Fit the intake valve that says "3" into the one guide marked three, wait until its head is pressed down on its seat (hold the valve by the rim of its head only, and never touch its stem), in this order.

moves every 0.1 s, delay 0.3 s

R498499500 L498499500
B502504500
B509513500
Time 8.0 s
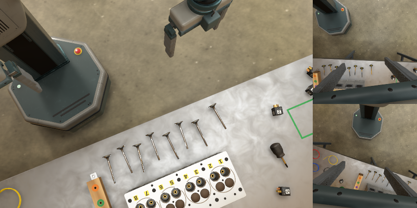C578 R418660285500600500583500555128e358631240 L524672331500600500583500555128e496611412

B517525500
B524536500
B529544500
B532548500
B531547500
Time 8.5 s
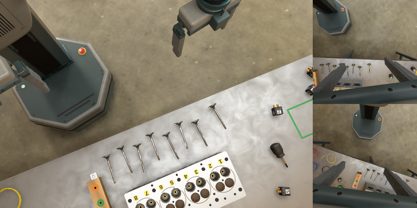C578 R425659285500600500583500555128e365631239 L531671331500600500583500555128e503611411

B529543500
B524536500
B518527500
B510515500
hold
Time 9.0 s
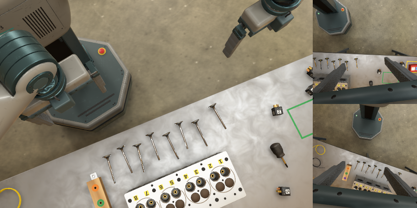C578 R457660285499600500583500555128e394631239 L563673331499600500583501555128e532611411

hold
L496497501
hold
hold
hold
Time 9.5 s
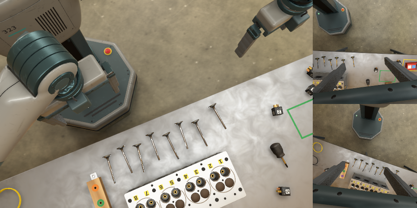C578 R462659285500600500583500555128e403631239 L568672331500600500583500555128e541611412

hold
hold
hold
hold
hold
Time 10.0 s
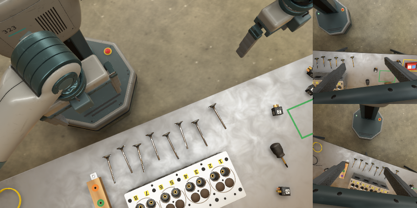C578 R464660285499600500583500555128e403631239 L569672331500600500583500555128e541611411

hold
R503507501499500499460e498497500
R508516501497501498460e496492502
R517531502495501497460e495486505
R525542502493502495460e497481509
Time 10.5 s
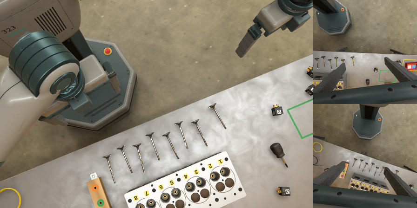C578 R463660285500600500583500555128e403631239 L569672331500600500583500555128e541611411

R530550502492502494465e501479513
R532553501491503494500e510489512
R532555501491502494500e520503510
R533555502491502494500
R533555502491502493500
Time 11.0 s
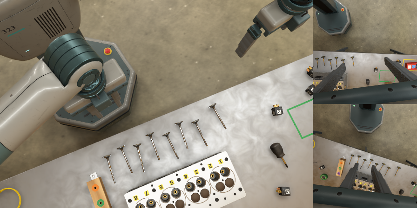C578 R473675285504600491585501553042e402624242 L569672331500600500583500555128e541611411

R532555502491502493500
R532555502491502493500
R531555502491502494500e536532511
R531555501490503494500e536535512
R530556500490503493500
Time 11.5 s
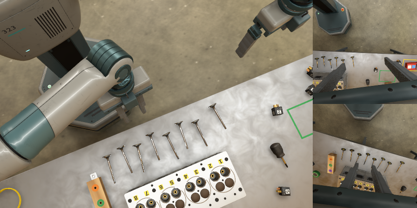C578 R487699285511597477587501550042e413628246 L569672331500600500583500555128e541611411

R529557499491502493500
R527556498491502493500
R523554497491502494500
R519549495492502494500
R512539496
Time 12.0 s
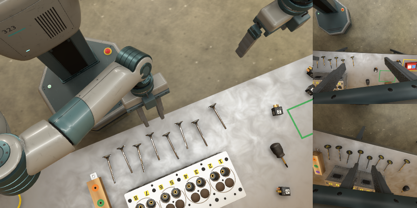C578 R501724285518591464589501546042e427642252 L569672331500600500583500555128e541611411

R507527496497500497500
R502514497
hold
hold
hold
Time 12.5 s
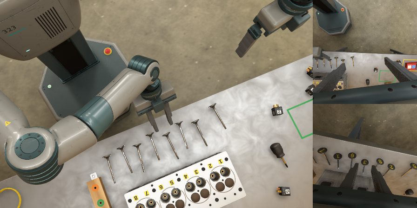C578 R508741283522587455590500545042e436653256 L569672331500600500583500555128e541611411

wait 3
R498498501
hold
hold
R498499500
hold
hold
R500504497
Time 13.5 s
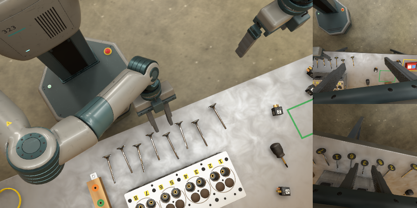C578 R507742283522586455589500545042e436654256 L569672331500600500583500555128e541611411

R501510494
R503518490500501500500
R505523488
R505524488
R504521489
R503514492
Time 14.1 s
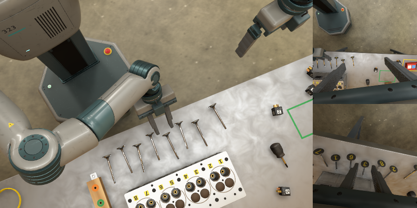C578 R508746281522587455590500544042e436657256 L569672331500600500583500555128e541611411

R501509495
R500504497
R500501499
hold
hold
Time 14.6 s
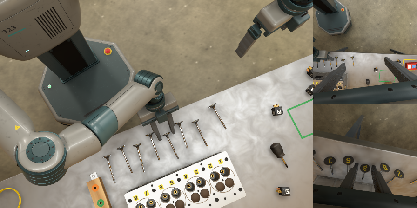C578 R510754277522587455590500544042e437662255 L569672331500600500583500555128e541611411

hold
R498499500501500500460
R498499500501500500460
R498499500500500500490
R499499501500500500490
R499498501500500500490
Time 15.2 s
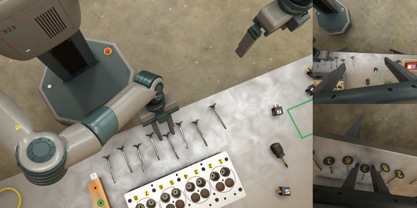C578 R510754277522587455590500544031e437663255 L569672331500600500583500555128e541611411

R499493501501501500500
R499485500503502499500
R499476500507505498500
R498469500512508498500
R498464501516511497500
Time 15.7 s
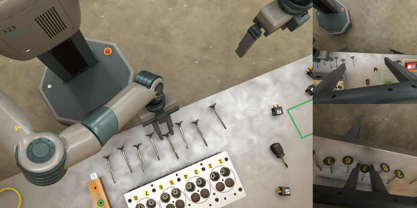C578 R510754277522587456590500544031e437663255 L569672331500600500583500555128e541611411

R498461501518513497500
R499460501519514496500
R499460501519514496500
R500460500519513496500
R500460499519513496500
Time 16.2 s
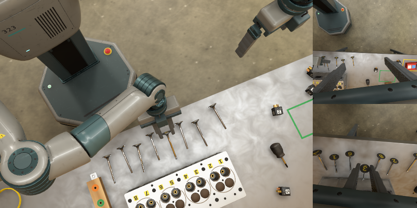C578 R510742277520593468594490532031e430658249 L569672331500600500583500555128e541611411

R501460498519513496500
R502460496519513496500
R503460495520513496500
R505461492519513496500
R507463489519514496500
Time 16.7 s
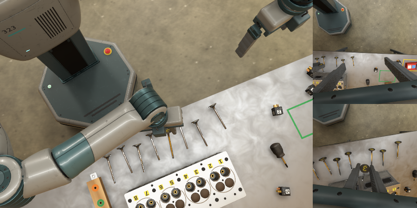C578 R511725276522597491597479508031e421655242 L569672331500600500583500555128e541611411

R509464487519514496500
R511468483519514496500
R513472479519513496500
R516478475519513496500
R518483472519513496500
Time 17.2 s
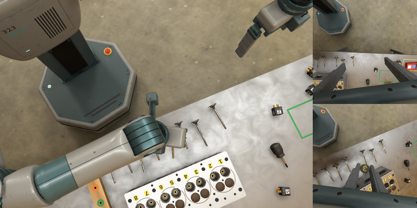C578 R514709273528595514595475481031e414656237 L569672331500600500583500555128e541611411

R520490470519514496500
R521495469519514496500
R521497468519514496500
R521499468519514496500
R520500468518514496500
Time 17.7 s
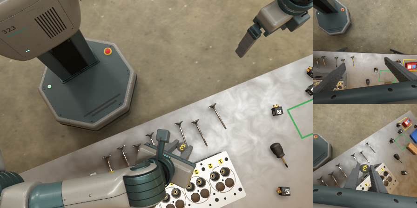C578 R521700262537586534588479456031e413661235 L569672331500600500583500555128e541611412

R520501469518514496500
R520503470518513496500
R519505471517512496500
R515506476513510497500
R511506483508507498500
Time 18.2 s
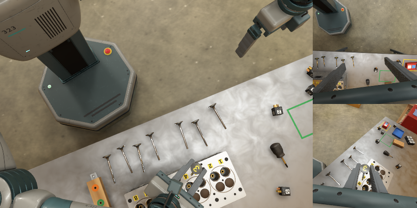C578 R530700248550572548576490435031e416670236 L569672331500600500583500555128e541611412

R505503491
R501502497
hold
hold
hold
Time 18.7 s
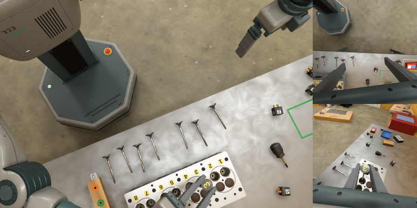C578 R537702238559561553566500425031e421675240 L569672331500600500583500555128e541611412

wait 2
R497498501
R497498502
hold
R497499501500500499500
hold
